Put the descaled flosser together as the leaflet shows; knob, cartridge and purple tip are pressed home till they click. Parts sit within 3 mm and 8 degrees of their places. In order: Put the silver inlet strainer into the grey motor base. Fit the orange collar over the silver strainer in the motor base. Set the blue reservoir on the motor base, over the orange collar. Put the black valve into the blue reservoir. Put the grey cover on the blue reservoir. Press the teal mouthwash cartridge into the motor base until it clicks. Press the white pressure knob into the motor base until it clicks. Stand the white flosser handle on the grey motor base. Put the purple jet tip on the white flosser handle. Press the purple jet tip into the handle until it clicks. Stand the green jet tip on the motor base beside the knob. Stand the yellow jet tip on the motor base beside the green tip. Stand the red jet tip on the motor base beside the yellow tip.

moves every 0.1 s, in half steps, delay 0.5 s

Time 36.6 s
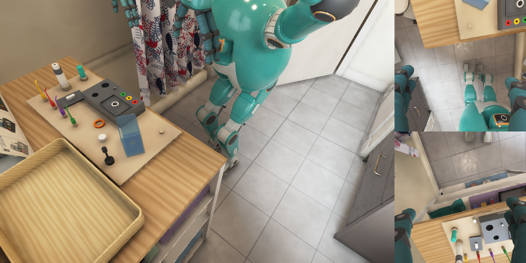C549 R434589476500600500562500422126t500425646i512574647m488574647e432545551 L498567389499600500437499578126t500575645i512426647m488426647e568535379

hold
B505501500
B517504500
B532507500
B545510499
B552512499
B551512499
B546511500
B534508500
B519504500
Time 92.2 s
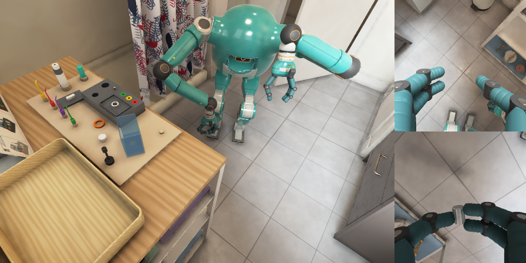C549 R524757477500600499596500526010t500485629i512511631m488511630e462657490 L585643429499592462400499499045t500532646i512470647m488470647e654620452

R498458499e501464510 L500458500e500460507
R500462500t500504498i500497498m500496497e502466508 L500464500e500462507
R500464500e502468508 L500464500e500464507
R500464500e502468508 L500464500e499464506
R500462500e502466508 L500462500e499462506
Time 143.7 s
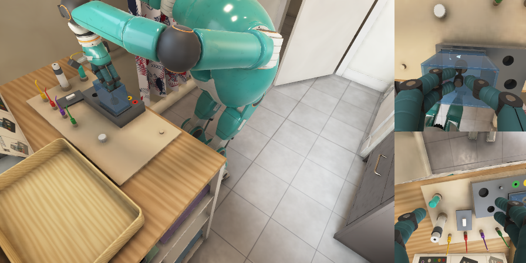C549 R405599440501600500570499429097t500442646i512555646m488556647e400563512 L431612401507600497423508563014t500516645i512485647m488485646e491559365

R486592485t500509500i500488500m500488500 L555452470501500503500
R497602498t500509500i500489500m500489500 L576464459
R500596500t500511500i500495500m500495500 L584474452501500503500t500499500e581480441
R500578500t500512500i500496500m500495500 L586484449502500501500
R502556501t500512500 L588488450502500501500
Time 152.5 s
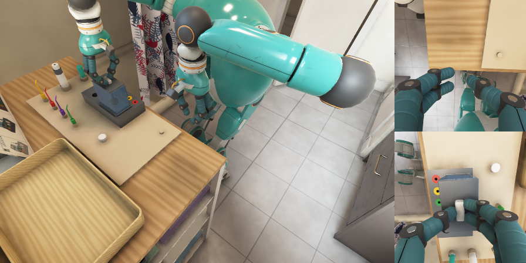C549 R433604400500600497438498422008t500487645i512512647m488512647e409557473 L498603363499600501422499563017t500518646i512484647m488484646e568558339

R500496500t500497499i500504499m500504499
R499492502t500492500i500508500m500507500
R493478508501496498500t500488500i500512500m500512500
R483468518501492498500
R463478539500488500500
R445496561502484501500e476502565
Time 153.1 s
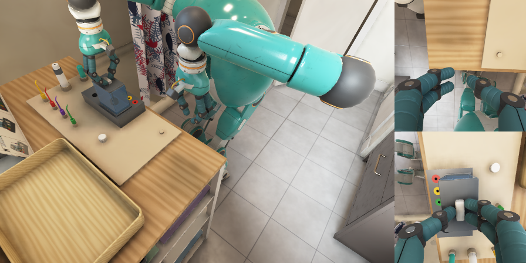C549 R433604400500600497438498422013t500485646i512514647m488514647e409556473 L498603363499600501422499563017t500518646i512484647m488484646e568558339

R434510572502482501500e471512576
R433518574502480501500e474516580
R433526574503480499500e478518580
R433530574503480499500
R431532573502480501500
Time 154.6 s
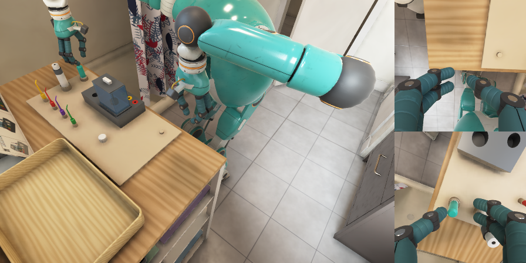C549 R391616446501600499478499402037t500472646i512527647m488527647e400566519 L498603363499600501422499563017t500518646i512484647m488484646e568558339

hold
hold
R501516498t500505500i500495500m500496500
R501532498502500501500m500495500
R500536500t500501500i500498500m500499500
R499528497t500505499i500496499m500496500
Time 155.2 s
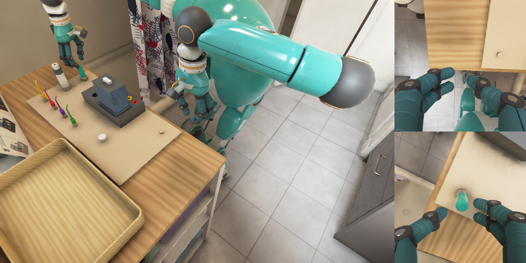C549 R387623451501600499485499401037t500472646i512527647m488527647e401568525 L498603362499600501422499563017t500518646i512484647m488484646e568558339

R500516500t500501500i500499500m500498500
hold
R500500500
hold
Rt500504500i500495500m500496500
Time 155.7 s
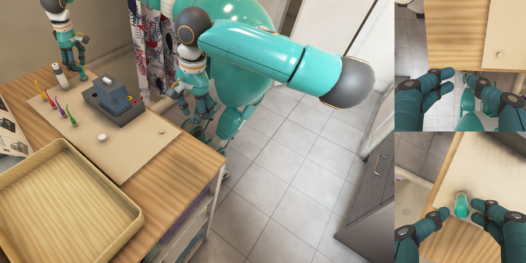C549 R387630450500600500485500401030t500476646i512523647m488524647e401571524 L498603363500600501422499563017t500518646i512484647m488484646e568558339

Rt500505500i500494500m500495500
Rt500505500i500494500m500495500
Rt500505500i500494500m500495500
Rt500505500i500495500m500495500
Rt500506498i500495498m500496499
Rt500519491i500485493m500486494
Rt500529483i500477488m500478489
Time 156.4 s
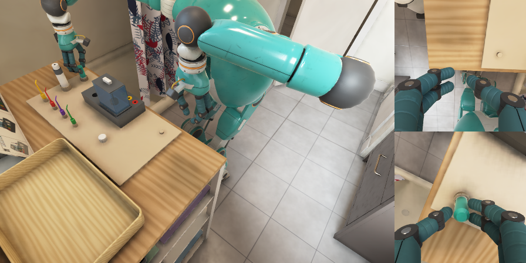C549 R387630451500600500485500401018t500482646i512517647m488517647e401571525 L498603363499600501422499563017t500518646i512484647m488484646e568558339

R500496500t500527485i500479490m500479490
R500472500t500526485i500479490m500479490
R504448493t500528483i500477488m500477488
R525444466t500529483i500476488m500476488
R545452436t500529482i500475487e493480438
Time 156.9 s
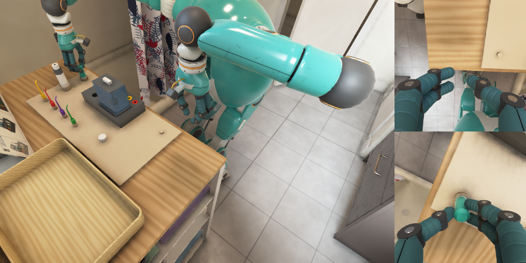C549 R387630450500600500485500401011t500486645i512513646m488514646e401571525 L498603363499600501422499563017t500518646i512484647m488484646e568558339

R556464417t500530481m500475487e493482421
R560474410e495488414
R561488413i500474487e498496413
R556492417498500499500e504494419
R545508436
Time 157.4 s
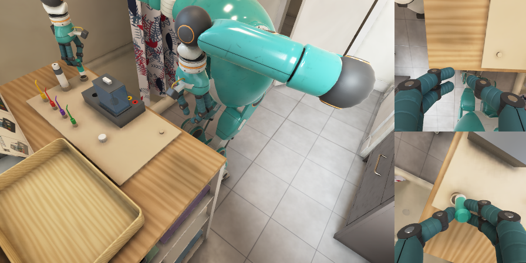C549 R390620446500600500485500401010t500487644i512513646m488514646e400568522 L498603363500600500422499563017t500518646i512484647m488484646e568558339

R531518456
R513510478
hold
R500500500
hold
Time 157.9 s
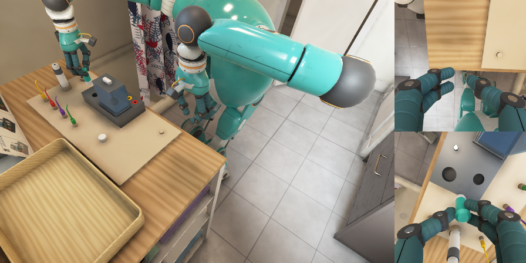C549 R406616423501600500485500401010t500487644i512513646m488514646e400565499 L498603363500600501422499563017t500518646i512484647m488484646e568557339

R501500498
R508500491495500501500
R516502481491500504500
R516502481492500502500
R514502485495500501500
R507504492
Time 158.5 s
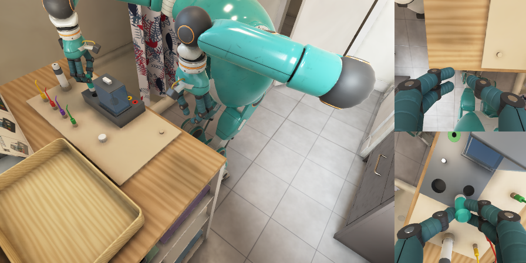C549 R409618418501600500485500401010t500487644i512513646m488514646e400566493 L498603363499600501422499563017t500518646i512484647m488484646e568558339

R501506498
R499510502
R500514500
R500510500
R500504500t500529482m500474486
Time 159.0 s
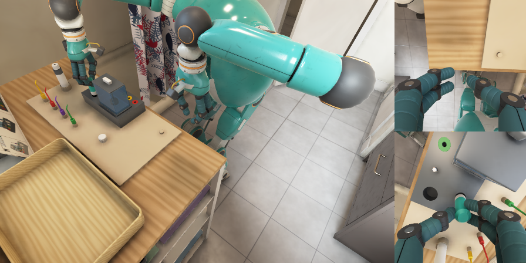C549 R412618414499600494485494401010t500487644i512513646m488514646e400567492 L498603362499600501422499563017t500518646i512484647m488484646e568558339

hold
hold
R500512500
R500522500
R500528500
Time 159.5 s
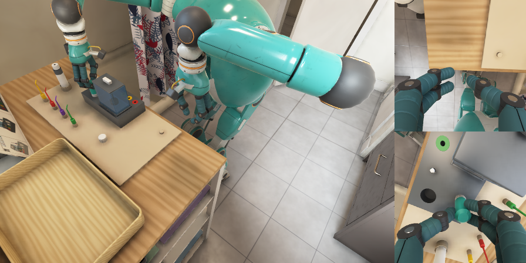C549 R412621414499600494485494401010t500487644i512513646m488514646e400568492 L498603362499600501422499563017t500518646i512484647m488484646e568558339

R500534500
R500534500500500500500
R499542502t500529482m500475488
R497538501
R497528501
R497518501
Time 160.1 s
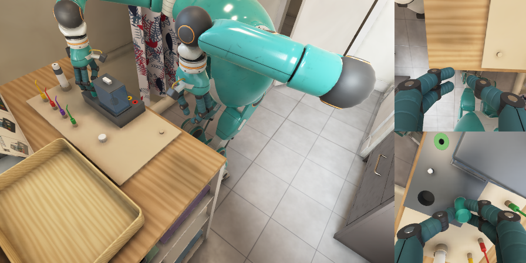C549 R412624414498600493485493401009t500487643i512513646m488514645e400570492 L498603363499600500422499563017t500518646i512484647m488484646e568558339

R497506501
R497502501
R500498500
R500498500
hold
hold
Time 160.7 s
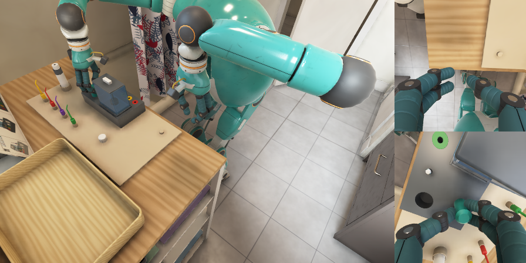C549 R412625414499600493485493401009t500487643i512513646m488514645e399571492 L498603363499600501422499563017t500518646i512484647m488484646e568558339

hold
R500498500
R500496500
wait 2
Rt500516493i500486495m500487495
R500494500t500501500i500499500m500499500
Rt500499500i500501500m500501500
Rt500498499i500502499m500502499
R500494500t500497499i500503499m500503499
R502490501t500492500i500510499m500508500e502490501
R502472501t500486502i500515500m500513501e503480502
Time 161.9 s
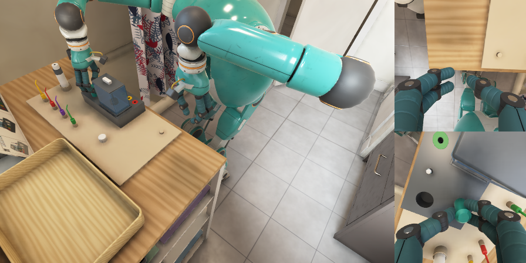C549 R412625414499600494485493401011t500486643i512514646m488515646e399571492 L498603362499600501422499563017t500518646i512484647m488484646e568558339

R499450502t500489502i500511501m500510501e504476498
R500426500500498500500e509466496
R503412495500496500500
R512418468503486499500
R523440437504476498500t500499500
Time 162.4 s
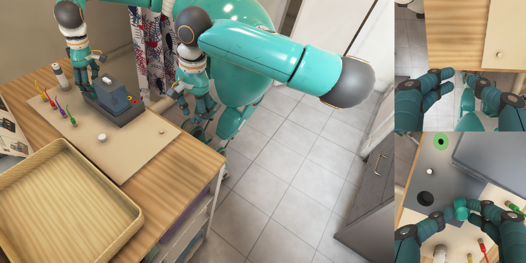C549 R412623414499600494485494401024t500480644i512521646m488521646e400568492 L498603362499600501422499563017t500518646i512484647m488484646e568558339

R531468416503472499500
R534488407503472499500
R535506402504472500500
R534518404503472502500e556506401
R533532408502472501500e559508412
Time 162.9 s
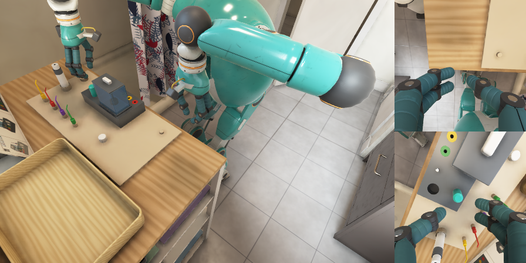C549 R413604412499600494490494401041t500471645i512529647m488529647e403561488 L498603363500600500422499563017t500518646i512484647m488484646e568558339

R529544415502472501500
R524566433502474501500
R515584455502478501500
R506594478500488500500
R501594494
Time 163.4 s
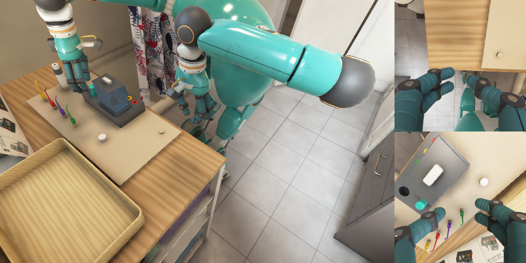C549 R423602384501600498519498402042t500470645i512529647m488529647e418561456 L498603362500600500422499563017t500518646i512484647m488484646e568558339

R500578500
R499556502
R502528501e495508504
R500508500
hold
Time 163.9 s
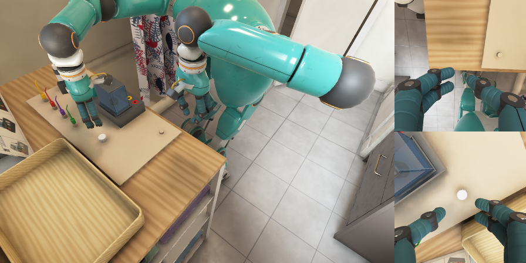C549 R428621371501600501537500407042t500470645i512529647m488529647e425570446 L498603362499600501422499563017t500518646i512484647m488484646e568558339

hold
R500514500t500504500i500495500m500496500
R498528499i500494500m500495500
R498530499t500504500
R498524499t500504499i500496499m500497499
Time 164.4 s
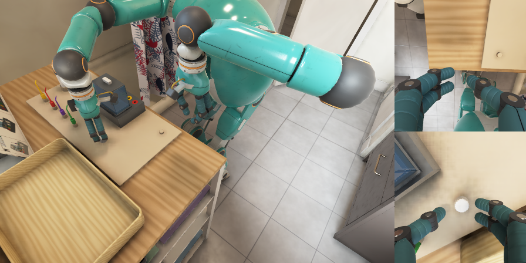C549 R428633371501600500536500407042t500470645i512529647m488529647e423577446 L498603363499600501422499563017t500518646i512484647m488484646e568558339

R500514500t500514496i500490497m500490497
Rt500503499i500497499m500497499
Rt500498501i500502500m500501501
Rt500493503i500505502m500504502
Rt500500502i500498501m500499501
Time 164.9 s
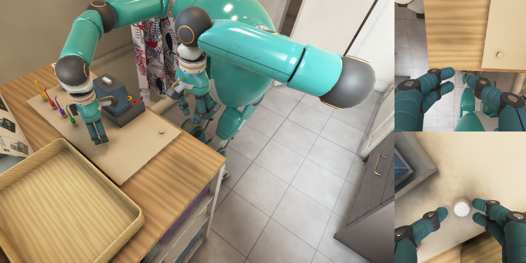C549 R427638371501600500536500407033t500474645i512524647m488524646e422580446 L498603362500600501422499563017t500518646i512484647m488484646e568558339

Rt500510501i500490501m500490501
Rt500511497i500492498m500492498
Rt500503500i500497500m500498500
Rt500511496i500492497m500492497
Rt500526487i500479491m500479491
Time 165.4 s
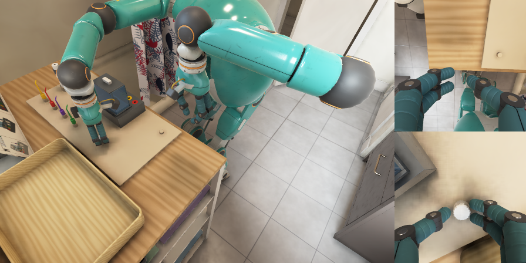C549 R428640371501600500536500407029t500476645i512523646m488523646e422580446 L498603363499600501422499563017t500518646i512484647m488484646e568558339

Rt500538475i500469484m500468484
Rt500539473i500467482m500467482
R500496500t500537475
R500474500
R499448502499498502500t500536476m500466482
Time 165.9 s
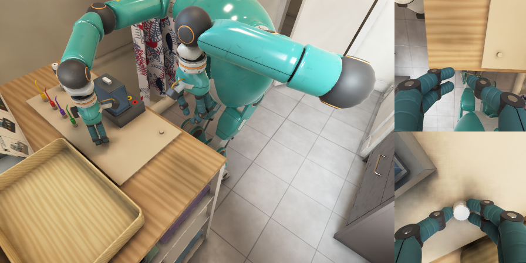C549 R428639371501600500536499407018t500482646i512517647m488518647e422580446 L498603363499600501422499563017t500518646i512484647m488484646e568558339

R500424507499488502500
R501412514500476500500
R501404526501470498500e492444521
R502404543501466498500
R501410557500466500500
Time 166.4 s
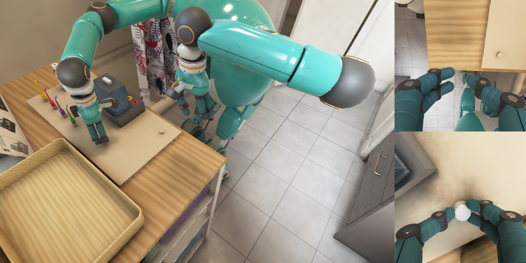C549 R428637371501600500536500407014t500485644i512516646m488517646e422579446 L498603362500600501422499563017t500518646i512484647m488484646e568558339

R502416567500466500500
R503424574500466500500
R501430580500466500500e471454569
R502442587502466501500e474452575
R503454593503466499500e474464580
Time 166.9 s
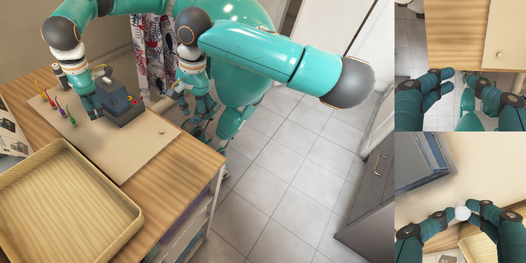C549 R428611379501600500558499419014t500485644i512516646m488517646e418564455 L498603362499600501422499563017t500518646i512484647m488484646e568558339

R503476597501464498500e473472589
R502504594501466498500e472488590
R501548573503468499500e472516567
R499582541503472499500e474538540
R500600516501484498500e478548517
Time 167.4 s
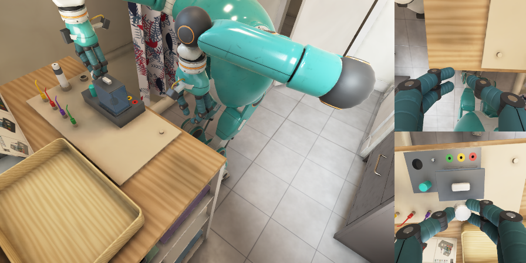C549 R428594398500600499579500439014t500485644i512516646m488517646e412555470 L498603362499600501422499563017t500518646i512484647m488484646e568558339

R500602504e484546504
R500582500500500500500
R500558500
R501530498
Rt500536477i500467482
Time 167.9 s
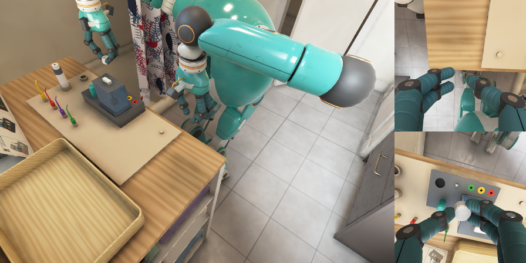C549 R429603420500600500595500468014t500485644i512516646m488517646e403558490 L498603363500600501422499563017t500518646i512484647m488484646e568558339

hold
hold
R493510508499500497500
R488522516500500496500
R488528516
